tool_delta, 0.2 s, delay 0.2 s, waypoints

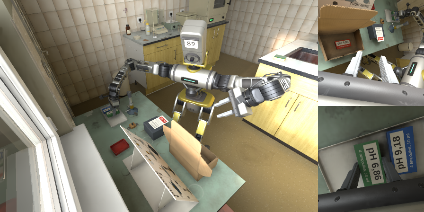R -387 803 934, -22 97 -13, -52 0 85, 49. L 244 469 536, -61 71 35, -9 -50 86, 40. Base. Camera 831, -3 63 78, 100 4 0

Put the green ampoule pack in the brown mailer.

R525469434504500487497 L499500499500500500500 B500500500
